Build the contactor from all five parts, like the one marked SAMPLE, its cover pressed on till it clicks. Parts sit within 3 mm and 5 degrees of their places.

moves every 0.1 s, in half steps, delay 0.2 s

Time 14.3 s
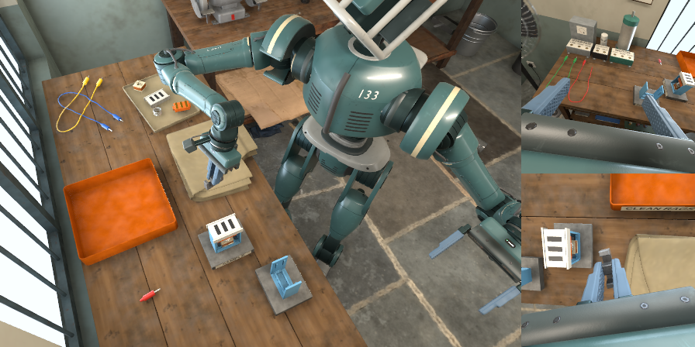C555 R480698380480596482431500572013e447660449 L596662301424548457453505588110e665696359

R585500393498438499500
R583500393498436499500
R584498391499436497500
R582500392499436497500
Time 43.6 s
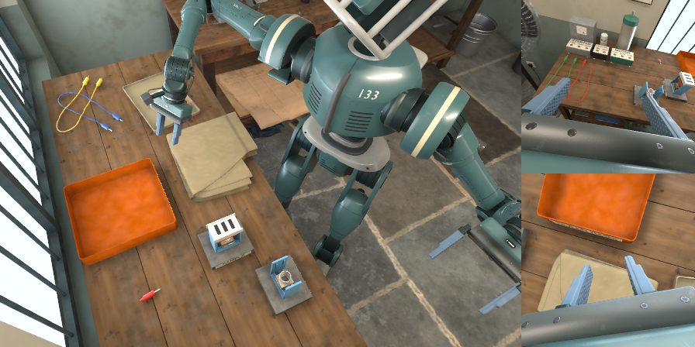C555 R439704426476591467419500559050e466641514 L596662301424548457453505588110e665696360

R484500637500526500500e603448550
R494504639500528500500e605458540
R501508637499532502500e600466529
R504524636501536503500e585474519
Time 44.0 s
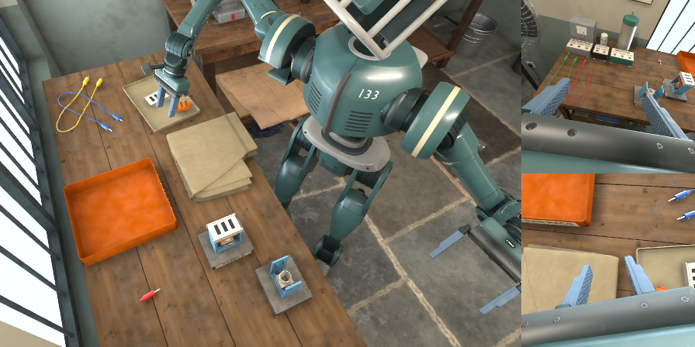C555 R434704455469591471431500573050e488628528 L596662301424548457453505588110e665696360

R503542627502540501500e562486513
R509574600500540500500e525508507
R516596566500538500500e500536511
R516594536502528501500e491554514
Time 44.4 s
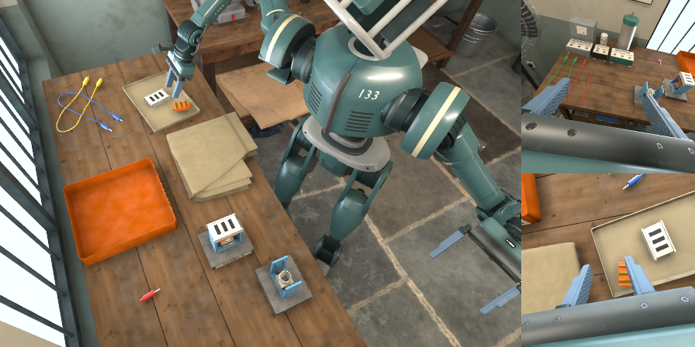C555 R434711483462590481454500589050e506623533 L597662301424548457453505588110e665696360

R511572517502516501500
R507540505500508500500
hold
hold
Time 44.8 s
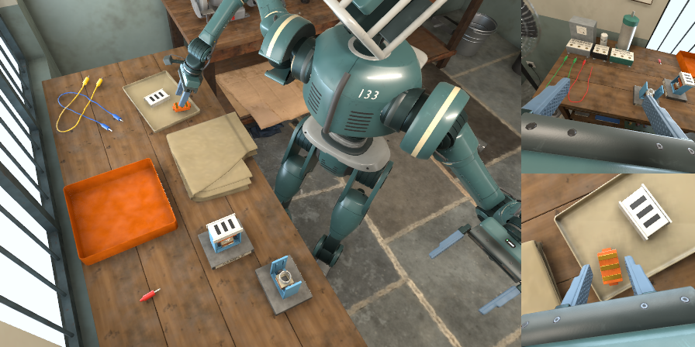C555 R437729490459590487470500595050e506632535 L596662301424548457453505588110e665696360

hold
R500516500501498498500
R500532500499496497500
R500536500499498497500
R500528500
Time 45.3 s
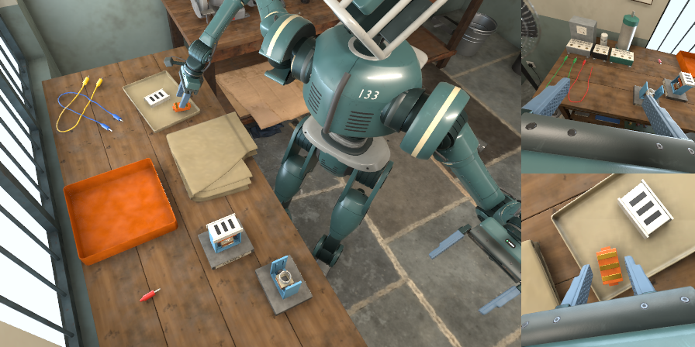C555 R438730490459590487470500596050e505634535 L597662301424548457453505588110e665696360

R500516500
hold
hold
hold
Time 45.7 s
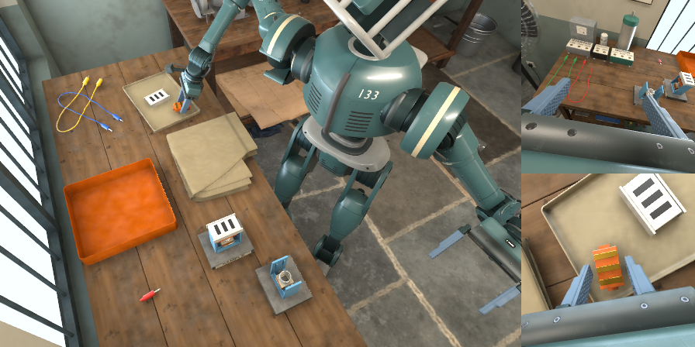C555 R437736490460591486470501595050e502637535 L596662301424548457453505588110e665696360

R500500500500500500460
R500500500500500500460
R500500500500500500460
R500500500500500500460
hold
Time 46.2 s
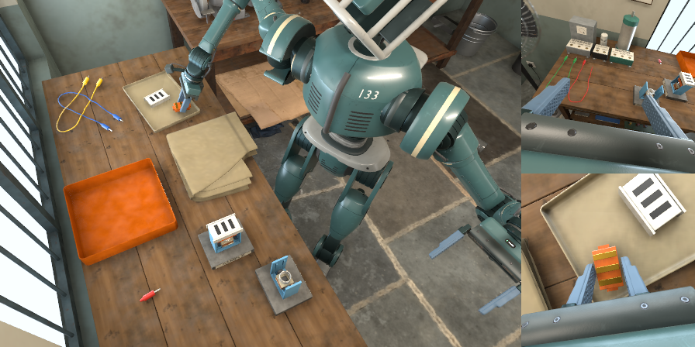C555 R437736490460591487470501595035e502637535 L596662301424548457453505588110e665696360

hold
R500486500
R500462500
R495430502500494500500
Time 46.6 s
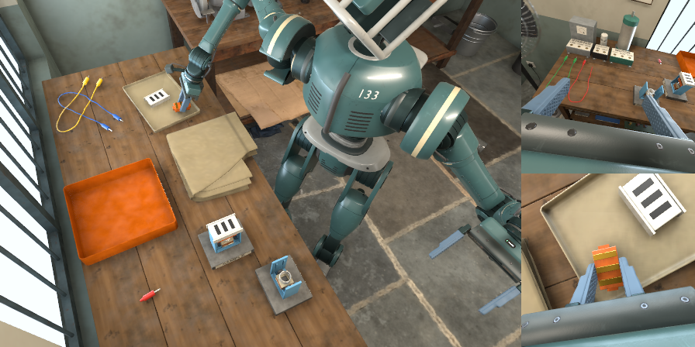C555 R438736490460591487470501595033e502637535 L596662301424548457453505588110e665696360

R483398504500484500500e517414483
R477380493500476500500e526418482
R479374471499468502500e531446486
R490394436497464501500e517478494
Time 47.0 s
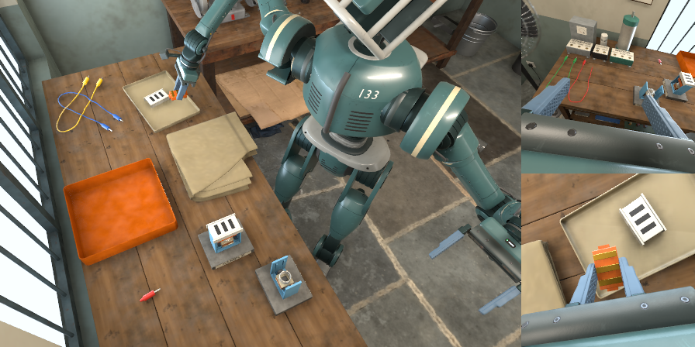C555 R435719491462591484463500593033e505626533 L596662301424548457453505588110e665696360

R500424397498462499500e483494494
R503462373500462500500e446508490
R503488362500466500500e418518484
R504498360499468502500e404530477
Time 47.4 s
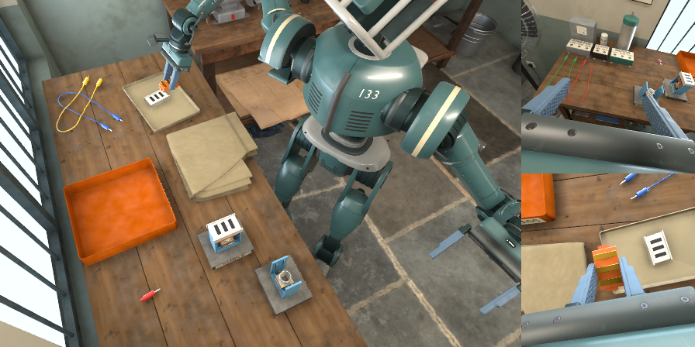C555 R434699471468591474437500578033e504619531 L597662301424548457453505588110e665696360

R506500361499472502500
R513500359498474499500
R520500362498478499500
R529500366500478500500
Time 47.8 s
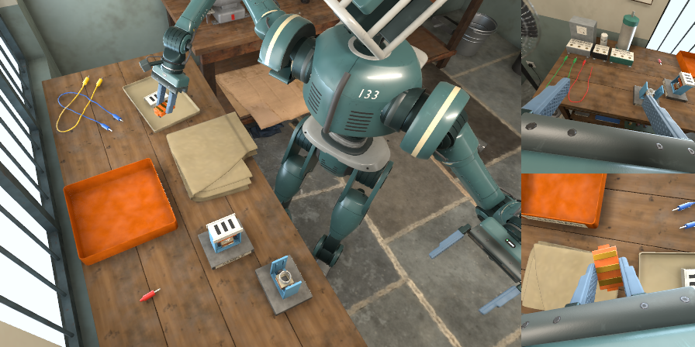C555 R435699445473591468423500564033e488624526 L596662302424548457453505588110e665696360

R540500367500478500500
R551500372500480500500
R565500375497480501500
R575500381497480501500
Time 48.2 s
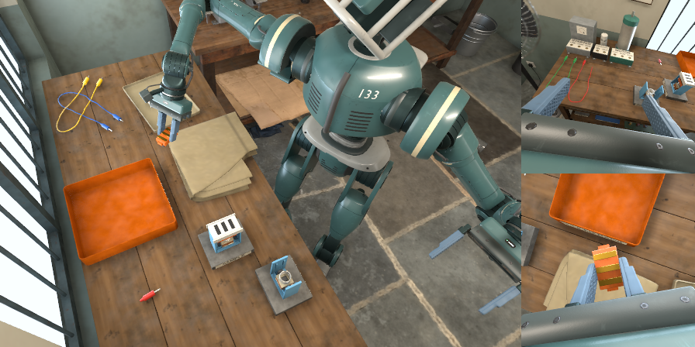C555 R442699417479591464414500551033e466639513 L596662301424548457453505588110e665696360

R585500389500478500500e448584378
R593500394500478500500e461570372
R601500402500476500500e476558367
R607500408500474500500e489552365
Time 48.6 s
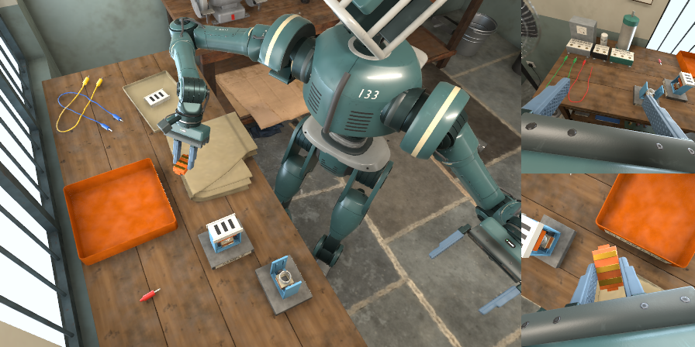C555 R461699390484591461407499536033e449663483 L596662301424548457453505588110e665696360

R609500411500474500500e500540365
R611500411498472499500e512530366
R609500411498468499500
R608500408500464500500
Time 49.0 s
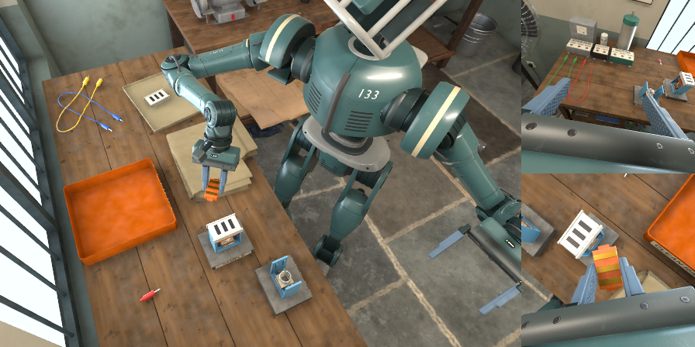C555 R481699373491591459402499520033e448670460 L596662301424548457453505588110e665696360

R604500407500464500500
R599498403498464499500
R595498397498462499500
R589504395498460499500
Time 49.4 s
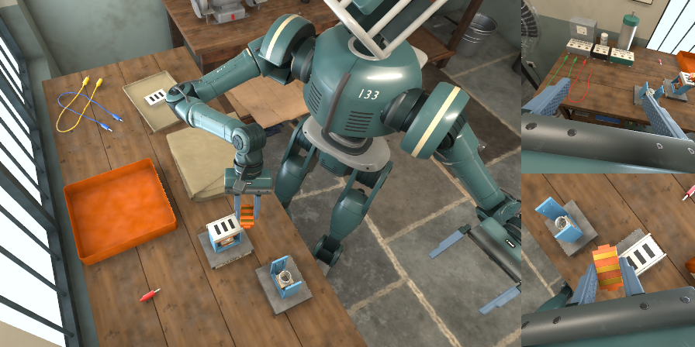C555 R503699353501591458400499494033e455674433 L596662301424548457453505588110e665696360

R585512395498462499500
R569526413498466499500
R545544442498472499500
R521546472498482499500
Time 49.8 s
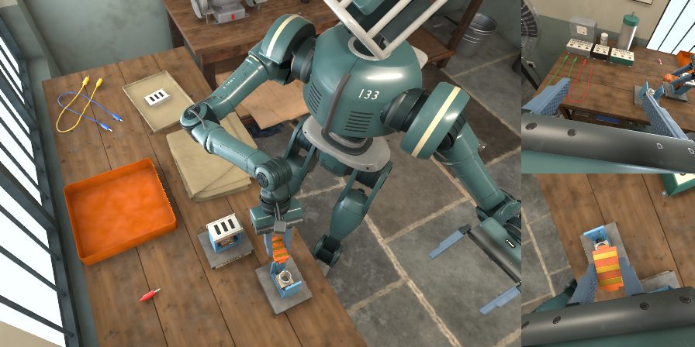C555 R522701331512591460406498467033e468672411 L596662301424548457453505588110e665696360

R506526489
hold
hold
hold
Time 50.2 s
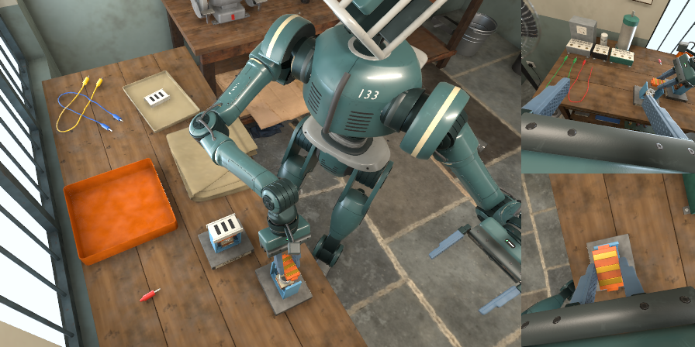C555 R527708326517590461410498457033e474674406 L596662301424548457453505588110e665696360

hold
R498518499501500498500
R498536499
R498540499501500498500
R498530499
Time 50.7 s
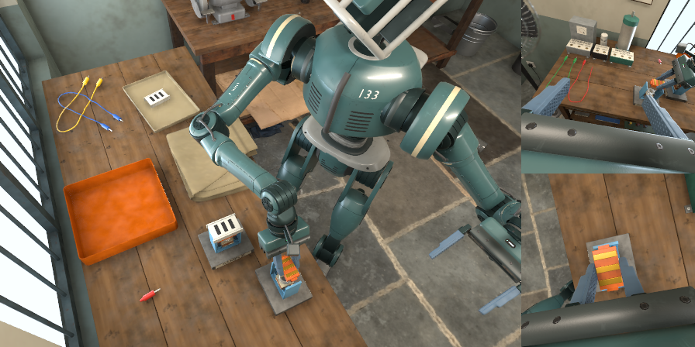C555 R527710325517591461410499457033e474675407 L596662301424548457453505588110e665696360

R500524500
R500520500
R500518500
R499518502
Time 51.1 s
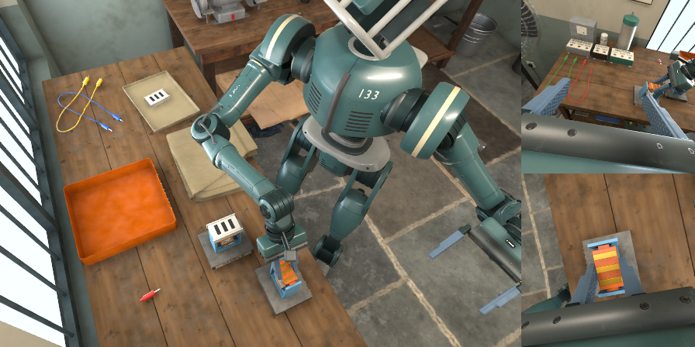C555 R527717325518590461410499457033e475679408 L596662301424548457453505588110e665696360

R499520502
R500518500
R500510500
hold
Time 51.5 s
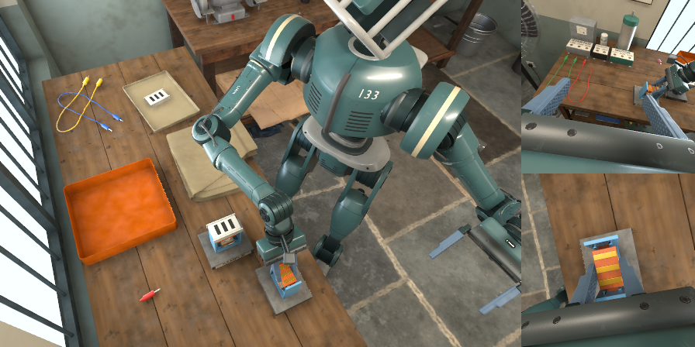C555 R526721325518590461410499457033e475680409 L596662301424548457453505588110e665696360

hold
R500504500500500500511
hold
hold
hold
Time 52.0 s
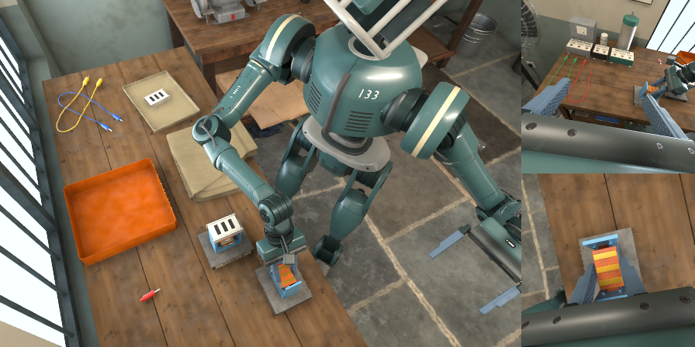C555 R526722325518590461410499457044e475681409 L596662301424548457453505588110e665696360

R502484501500500500524
R502458501
R493432508500502500500
R479416526500504500500
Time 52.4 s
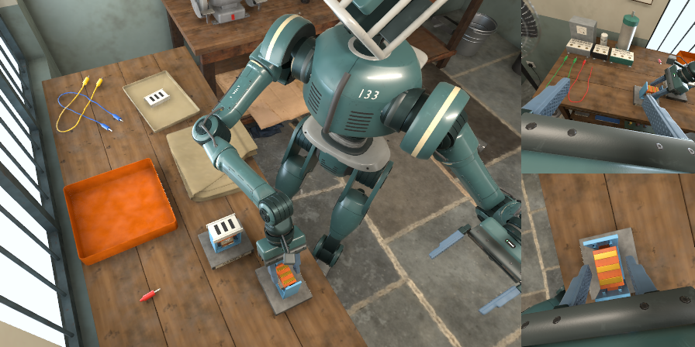C555 R527720325518590461410499457057e475681409 L596662301424548457453505588110e665696360

R458428555500510500500
R435462582500520500500
R418488597500524500500
R412500602502526501500
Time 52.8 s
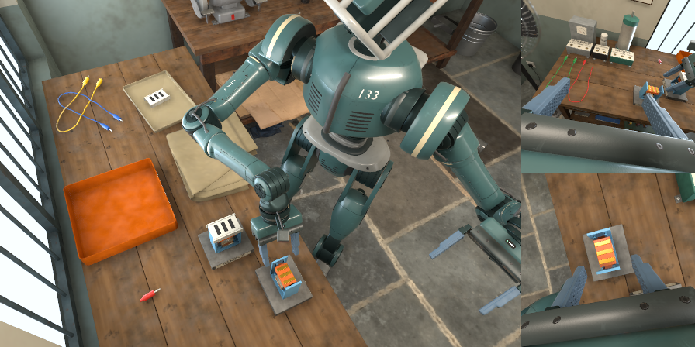C555 R520705334515590460407499462068e469674411 L597662301424548457453505588110e665696360

R411502601502526501500
R409504598503524499500
R405502599501524498500
R403502598500524500500
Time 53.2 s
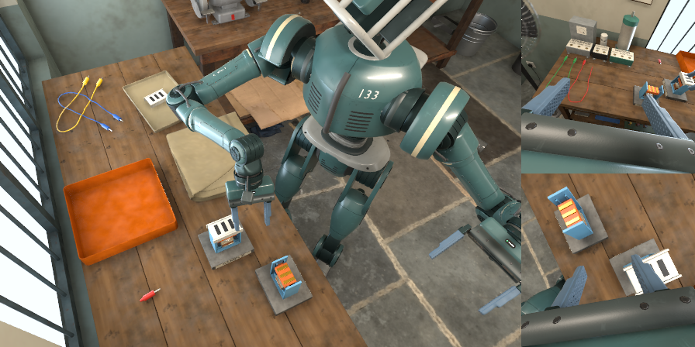C555 R502704355508590458402499480068e455675433 L596662301424548457453505588110e665696360

R404502594502522501500
R403502592502522501500
R403500594500520500500
R403500594500520500500
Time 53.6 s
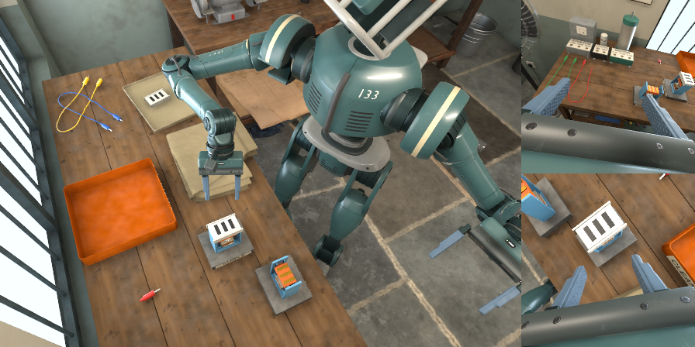C555 R481704375501590457400499497068e448672461 L596662301424548457453505588110e665696360

R406500595500518500500
R411500599502518501500
R419498606502518501500
R427498614500518500500
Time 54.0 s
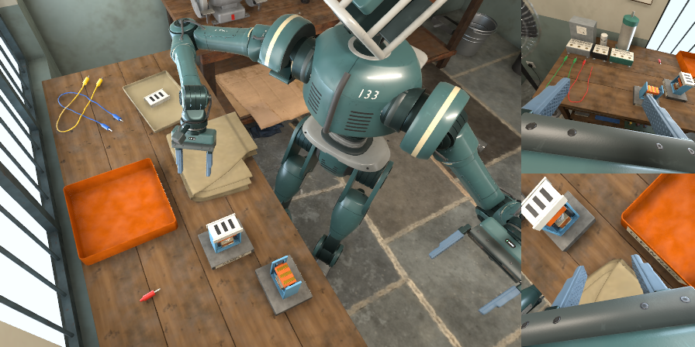C555 R461704395495590457401500511068e451660490 L596662301424548457453505588110e665696360

R438498620499518502500
R447500623499518502500e585404579
R454500626500520500500
R456498629500522500500
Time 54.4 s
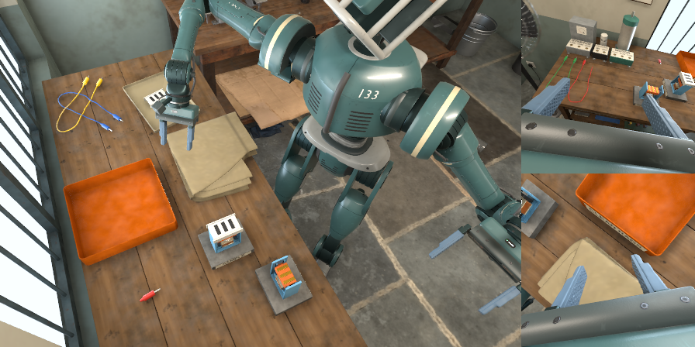C555 R447704419489590458403499524068e465640512 L596662302424548457453505588110e665696360

R459498630502522501500
R459500630502522501500
R456500627500522500500e568484530
R453500625500522500500e557498526
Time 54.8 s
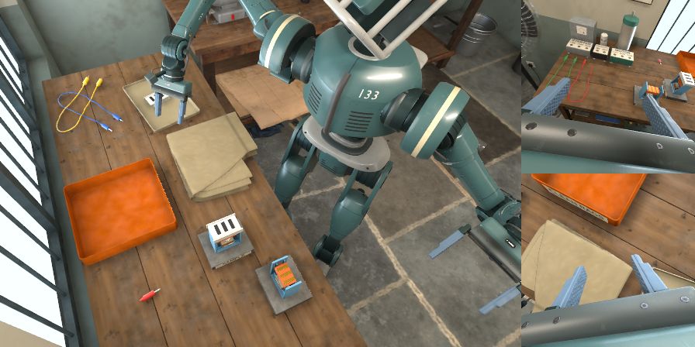C555 R437704450482590461409499541068e488622525 L596662301424548457453505588110e665696360

R451504623502524501500e543506521
R450510622502524501500
R446518621500524500500
R443532615501526498500
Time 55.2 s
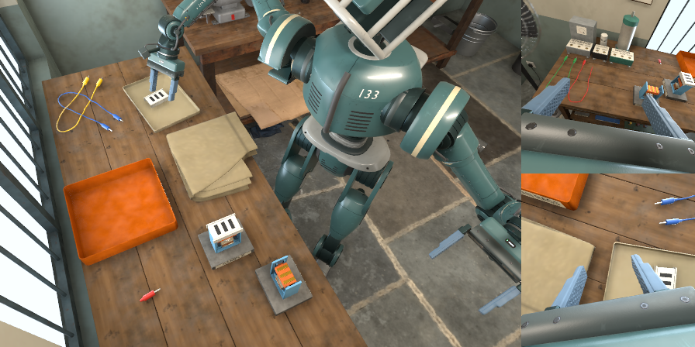C555 R427705473476590464416499555068e497622530 L596662301424548457453505588110e665696360

R448554602503526499500
R461582581502524501500
R472590556501520503500
R484580532502514501500
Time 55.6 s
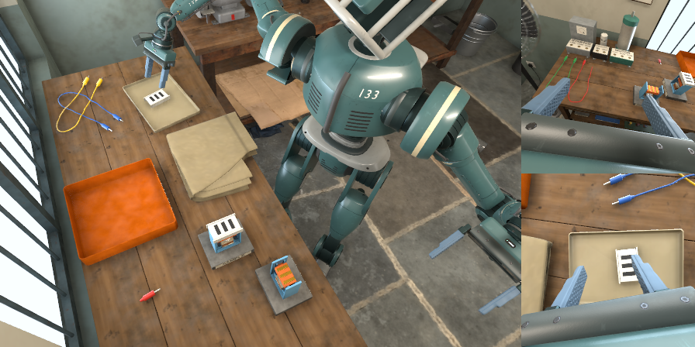C555 R416714496470590469428500569068e497627531 L596662301424548457453505588110e664696360

R492552516502508501500
R496524505
hold
hold
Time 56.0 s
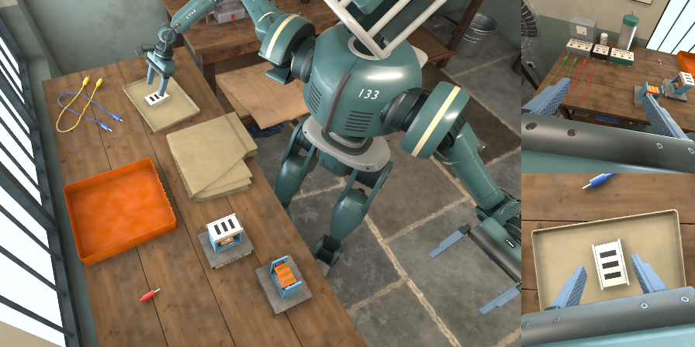C555 R413728503467590472434499576068e491634531 L596662301424548457453505588110e664696360

hold
hold
R499524497499498497500e494520500
R497546497498498495500
R497552497
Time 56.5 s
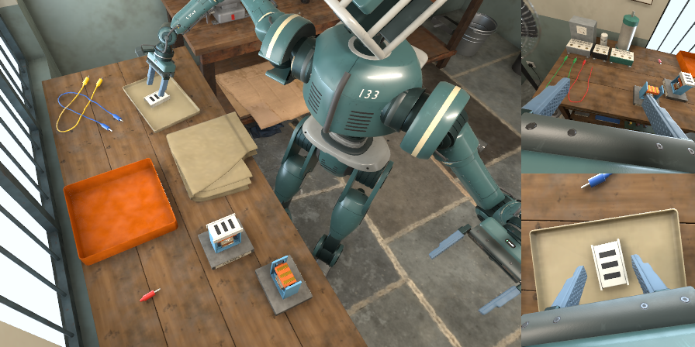C555 R413729503467590472434499575068e490634530 L596662301424548457453505588110e664696360

R498542499
R500524500
R499508502500500500500
R500500500
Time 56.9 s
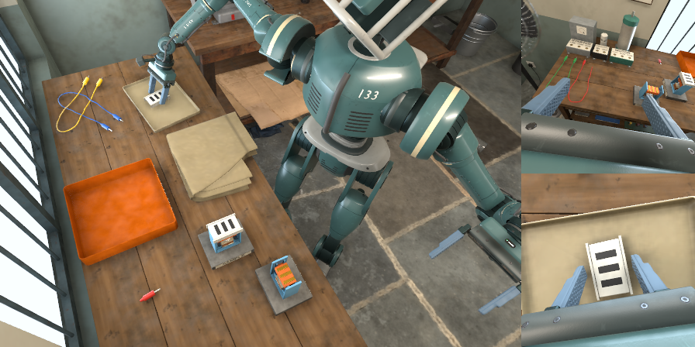C555 R412739502469591471434501575068e486640529 L596662301424548457453505588110e665696359

hold
hold
hold
R500500500500500500460
R500500500500500500460
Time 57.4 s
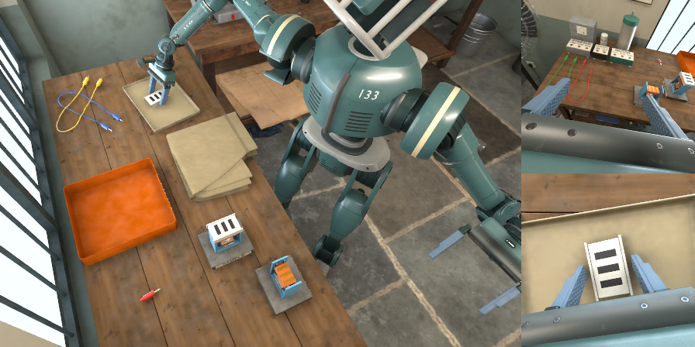C555 R412739502469591471434501575068e486641529 L596662301424548457453505588110e665696359

R500500500500500500460
R500500500500500500460
R500500500500500500490
R500500500500500500490
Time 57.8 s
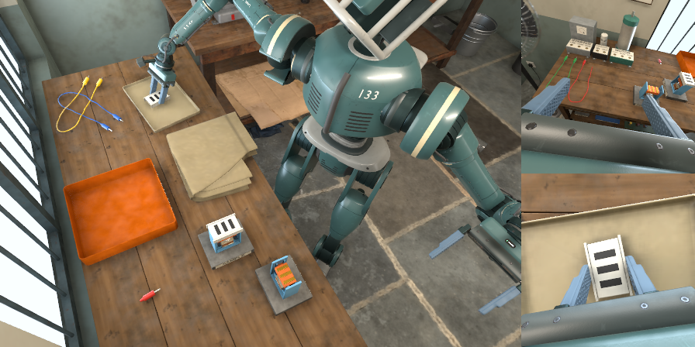C555 R412739502469591471434501575052e486641529 L596662301424548457453505588110e665696359

R500486500500500500490
R500464500
R501430498498496499500
R501398496498490499500
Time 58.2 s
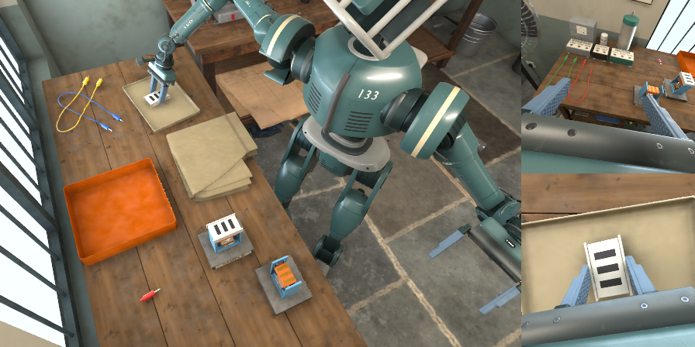C555 R412737502469591471434501575051e486640529 L596662301424548457453505588110e665696359

R508380484500484500500e544462513
R518378464500480500500
R530396437500478500500
R545426408500476500500
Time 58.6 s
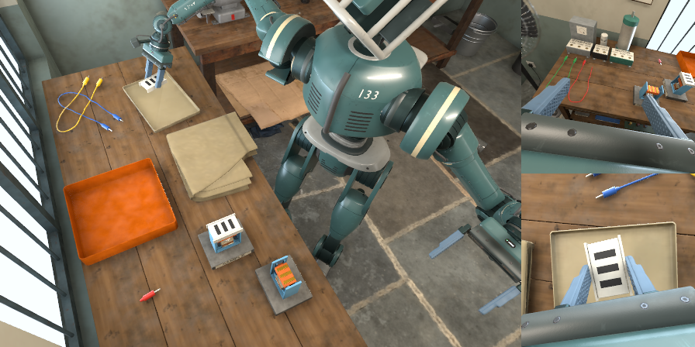C555 R413715500472591469428501569051e494633531 L596662301424548457453505588110e665696359

R555458388500476500500
R558484381498476499500e498484495
R557498378498476499500e480492490
R556502374498476499500e467494485
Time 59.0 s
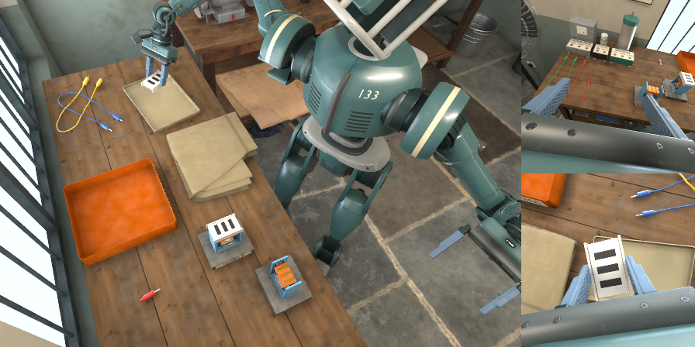C555 R423701480477591465417501556051e499624531 L596662301424548457453505588110e665696360

R553500370500476500500e452498480
R549500371499478502500e441508475
R547500370499478502500e428518469
R545500370498478499500e418538463
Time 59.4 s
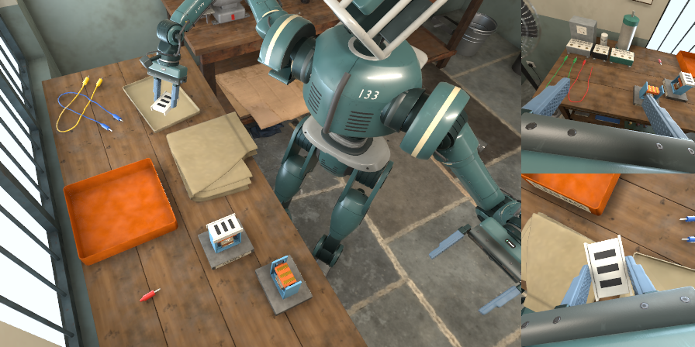C555 R435701453484591461408501540051e492623528 L596662301424548457453505588110e665696360

R545500370498480499500
R544502371500482500500
R550500374500482500500
R556500376498484499500
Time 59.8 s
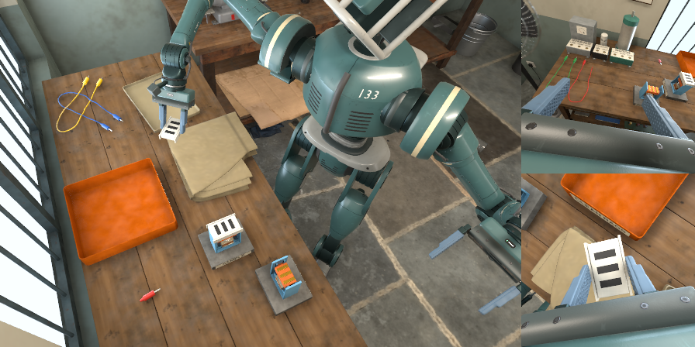C555 R445701426490591459403500525051e475630520 L596662301424548457453505588110e665696360

R567500380498484499500
R577500386500482500500
R586500391500482500500e452590373
R593500396500482500500e466570365
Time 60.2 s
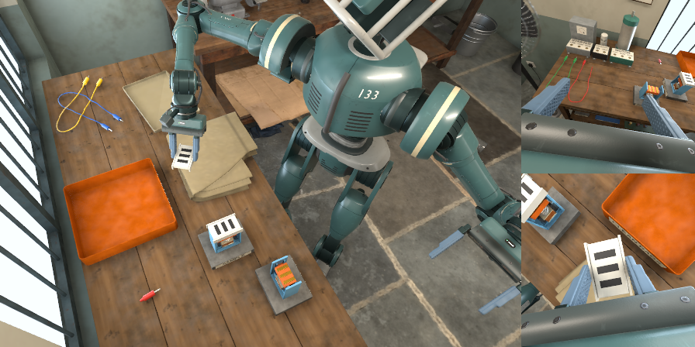C555 R458701400495591458401500513051e456652502 L596662301424548457453505588110e665696360

R597500402500482500500
R600502405500480500500
R601502403498478499500
R599500403498478499500
